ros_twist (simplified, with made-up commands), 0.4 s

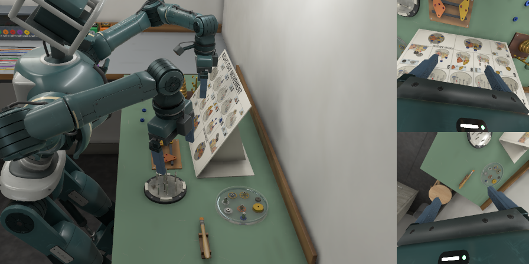R 354 -343 311, 13 12 -98, 55 81 17, 110. L 448 152 226, 0 0 -100, 0 100 0, 110. Base. Camera 329 -1206 935, 7 83 -55, 100 -5 5

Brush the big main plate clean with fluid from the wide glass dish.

right_twist: {linear: {x: -0.009, y: -0.134, z: -0.074}, angular: {x: 0.44, y: 0.02, z: -0.82}}
right_gripper: {position: 0.110}
left_twist: {linear: {x: 0.000, y: 0.000, z: 0.000}, angular: {x: 0.00, y: 0.00, z: 0.00}}
left_gripper: {position: 0.110}
cmd_vel: {linear: {x: 0.000, y: 0.000}, angular: {z: 0.000}}
